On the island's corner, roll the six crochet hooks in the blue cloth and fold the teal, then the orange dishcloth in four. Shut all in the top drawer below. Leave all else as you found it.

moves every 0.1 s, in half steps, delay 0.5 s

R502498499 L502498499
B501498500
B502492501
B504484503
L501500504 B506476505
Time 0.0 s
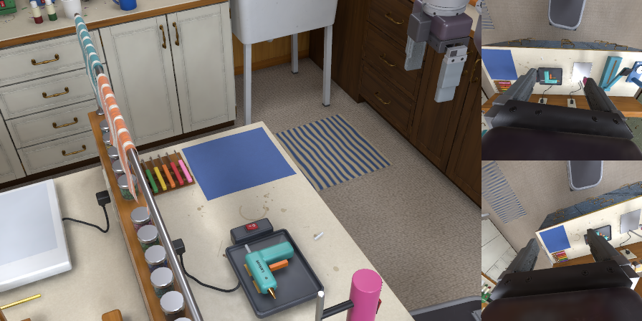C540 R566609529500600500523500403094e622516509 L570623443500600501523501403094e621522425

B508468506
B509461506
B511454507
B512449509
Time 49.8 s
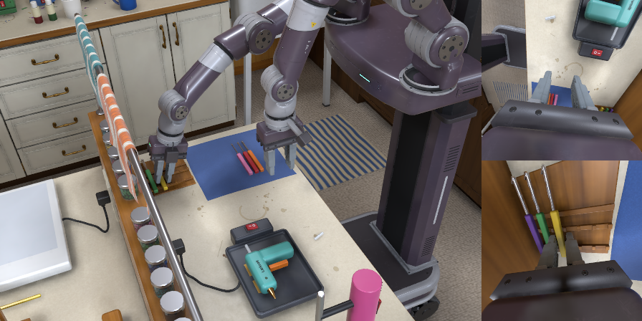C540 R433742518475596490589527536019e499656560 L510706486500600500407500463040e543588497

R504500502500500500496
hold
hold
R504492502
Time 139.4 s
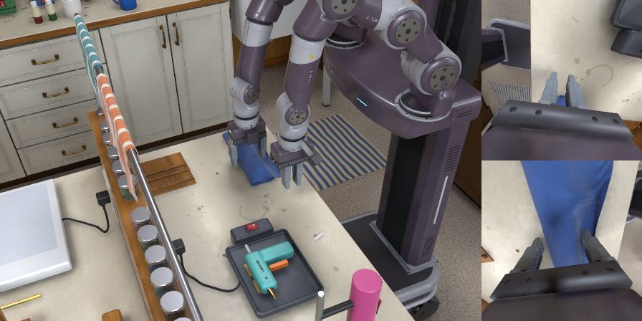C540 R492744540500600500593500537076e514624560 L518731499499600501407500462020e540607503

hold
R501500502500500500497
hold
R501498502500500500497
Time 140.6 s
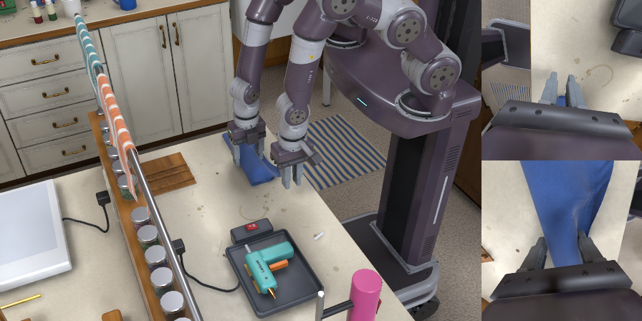C540 R492744539500600500593500537061e514624560 L518731499499600501407500462020e540607503

R501498502500500500496
hold
hold
R501500502500500500497
hold
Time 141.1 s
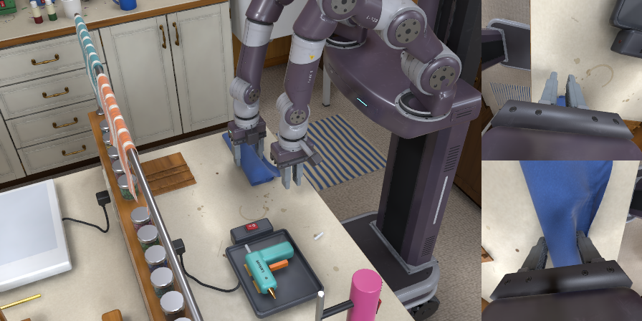C540 R492744539500600500593500537055e514624560 L518731499499600501407500462020e540607503

hold
hold
R500498500500500500497
hold
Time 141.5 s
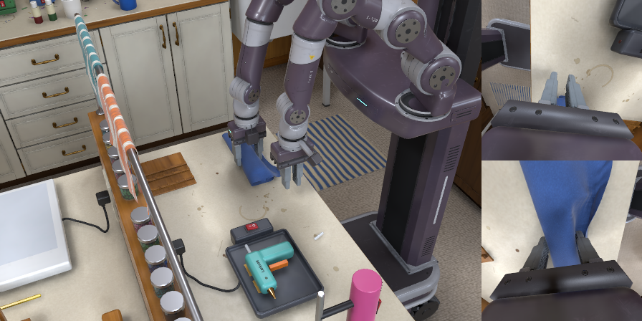C540 R492744539500600500593500537051e514624560 L518731499499600501407500462020e540607503

hold
hold
hold
hold
hold
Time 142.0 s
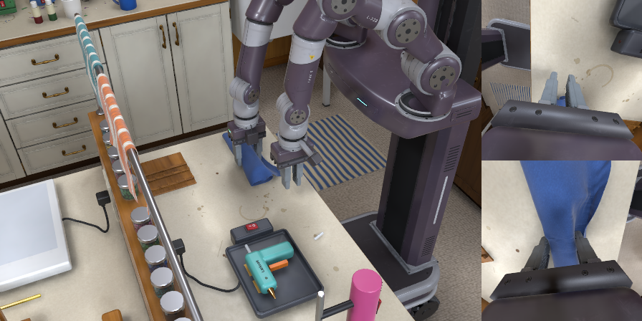C540 R492744539500600500593500537050e514624560 L518731499499600501407500462020e540607503

hold
hold
hold
hold
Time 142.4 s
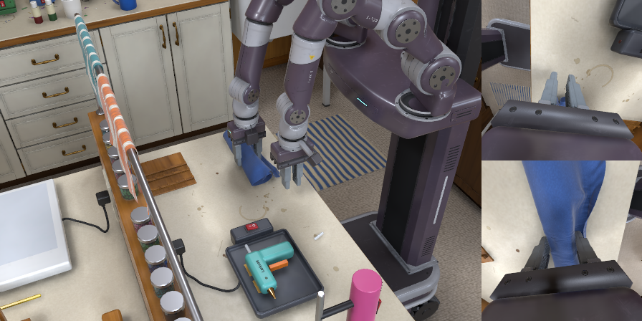C540 R492744539500600500593500537050e514624560 L518731499499600501407500462020e540607503

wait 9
R503496500
R501492502
R501488502
R500486500
R501488502500498500497
R501486502
R501484502500500500497
R500482500
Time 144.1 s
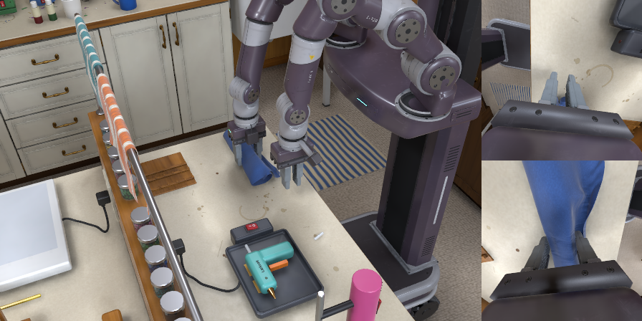C540 R492743540500600500593500537048e515623560 L518731499499600501407500462020e540607503

R500480500500500500497
R500478500
R497478500
R498486501
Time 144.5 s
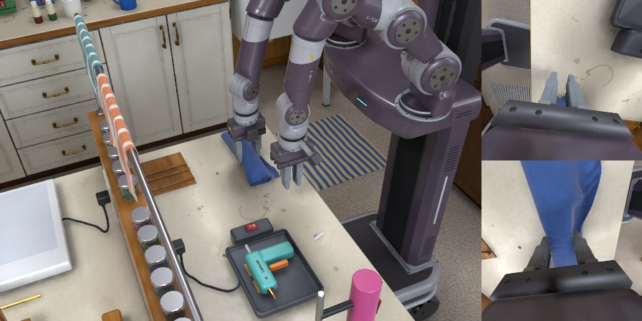C540 R492741539500600500593500538042e516621561 L518731499499600501407500462020e540607503

hold
hold
R501498502500500500522
R503496500500500500540
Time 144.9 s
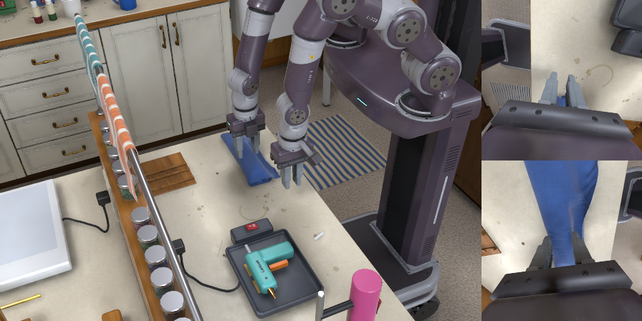C540 R492737539500600500593500538039e517618562 L518731499499600501407500462020e540607503

R503496500500500500526
R502496499
hold
R501498502
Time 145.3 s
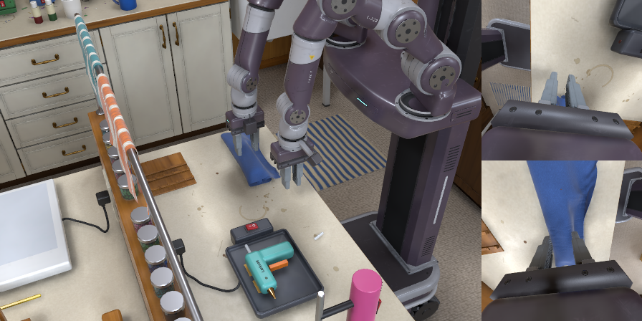C540 R491736539500600500593500538041e517618562 L518731499499600501407500462020e540607503

hold
hold
R501506502
R501514502
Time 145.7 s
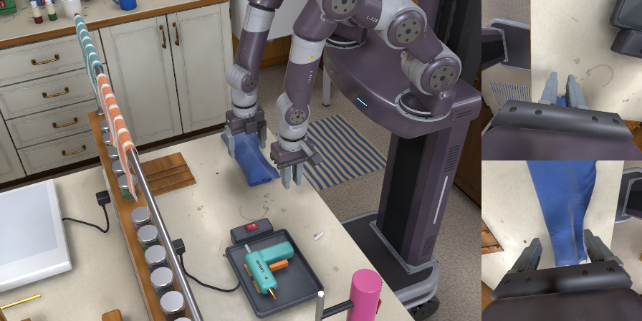C540 R491735539500600500593500538082e517617562 L518731499499600501407500462020e540607503

R501518502501500502500
R503518500
R503516500
R501516502
R501518502498500501500
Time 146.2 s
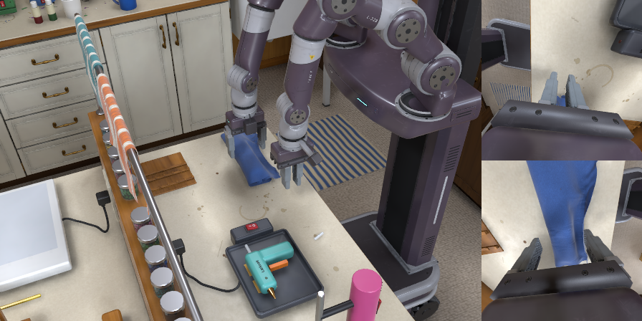C540 R491737539501600500593500538082e516619562 L518731499499600501407500462020e540607503

R501516502
R501508502
hold
hold
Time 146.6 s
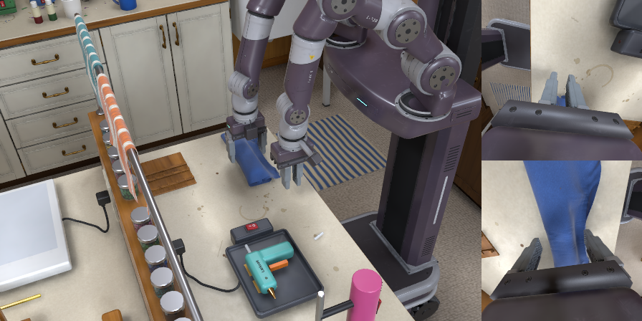C540 R492741539500600501593500538082e515622560 L518731499499600501407500462020e540607503

hold
R501502502
R501504502
R503504500
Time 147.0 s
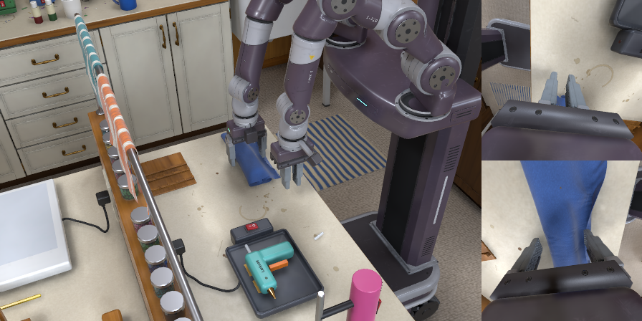C540 R491743539500600500593500538082e515623560 L518731499499600501407500462020e540607503

R502502499
R502504499
R501504502
R501504502500502500500
hold
R501498502500500500500
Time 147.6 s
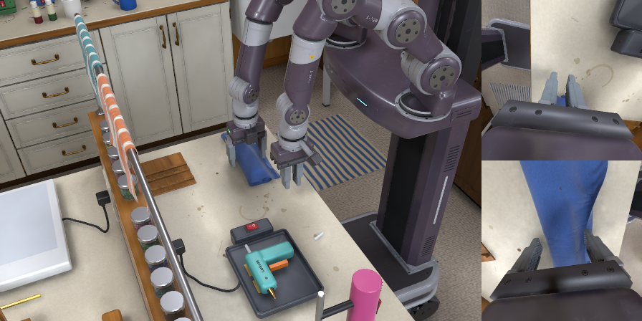C540 R492744539500600500593500538082e514624559 L518731499499600501407500462020e540607503

hold
hold
hold
hold
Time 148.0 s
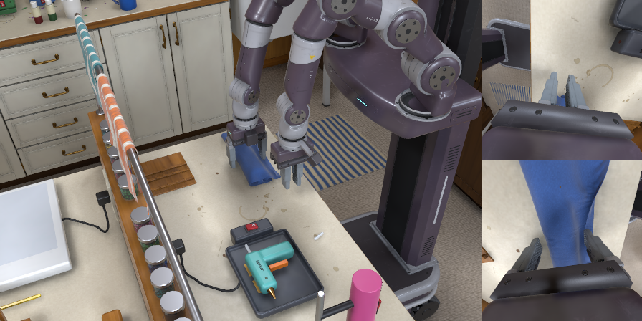C540 R492745539500600500593500537082e514625559 L518731499499600501407500462020e540607503

hold
R500498500500500500495
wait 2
R503500500500500500495
hold
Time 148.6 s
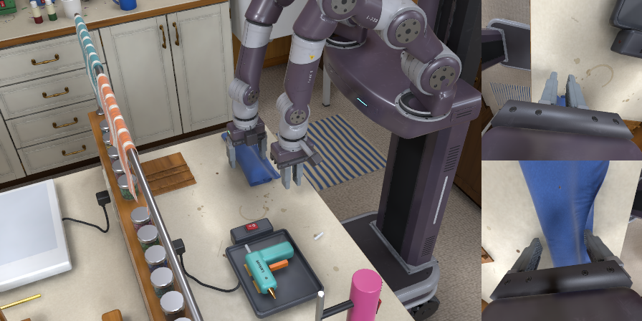C540 R492745539500600500593500537082e514625559 L518731499499600501407500462020e540607503

R501498502
R501498502498500501496
hold
R501498502500500500500
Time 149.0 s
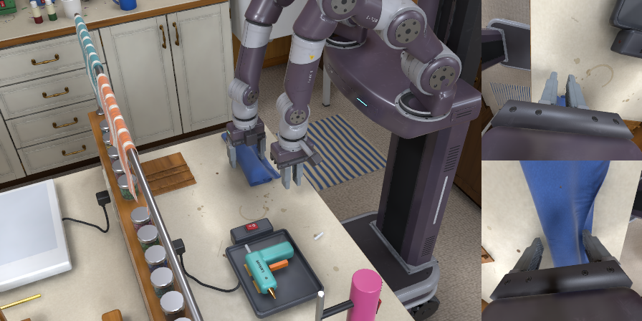C540 R491745539500600500593500537072e514625559 L518731499499600501407500462020e540607503

hold
R501498502500500500495
hold
R503498500500500500496
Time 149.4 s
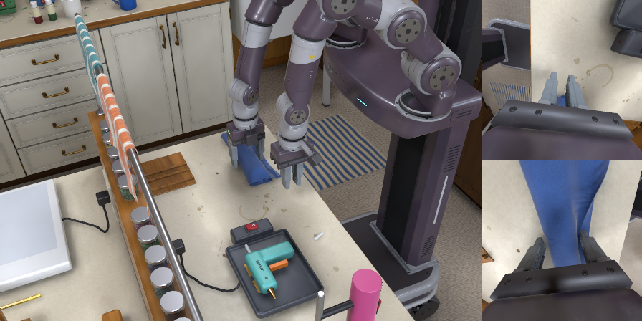C540 R491745539500600500593500537068e514625559 L518731499499600501407500462020e540607503

hold
R500500500500500500495
hold
R501498502500500500495
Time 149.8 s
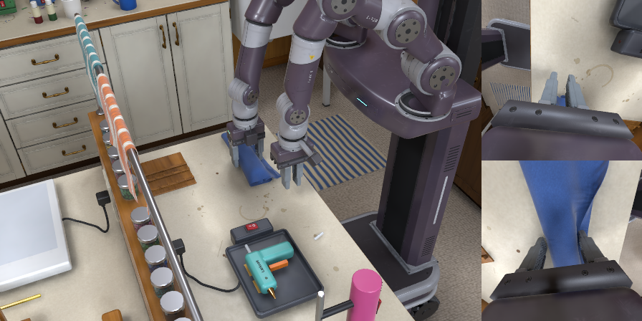C540 R491745539500600500593500537063e514625559 L518731499499600501407500462020e540607503

hold
hold
hold
R501498502498500501495
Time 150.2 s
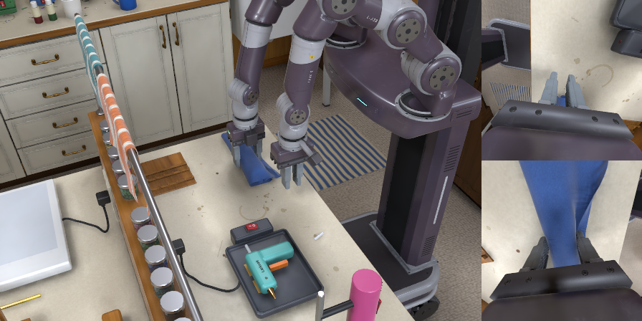C540 R491745539500600500593500537054e514625559 L518731499499600501407500462020e540607503

hold
hold
hold
R502498499500500500495
hold
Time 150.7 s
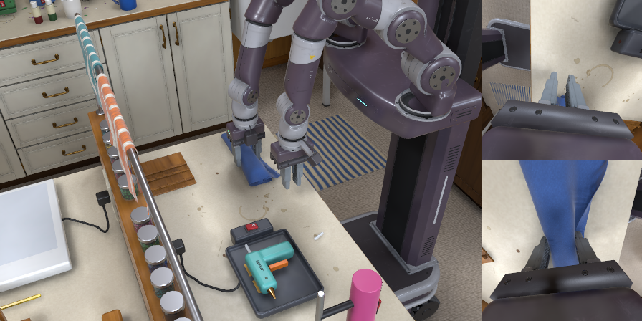C540 R491745539500600500593500537044e514625559 L518731499499600501407500462020e540607503

R501500502
hold
R501498502501500502496
hold
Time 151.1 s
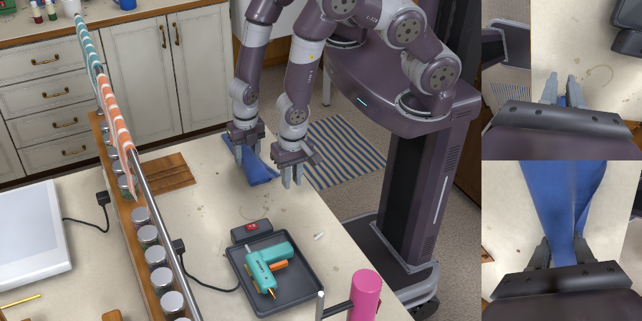C540 R491745539500600500593500537040e514625559 L518731499499600501407500462020e540607503

R503500500500500500500
hold
R501498502
hold
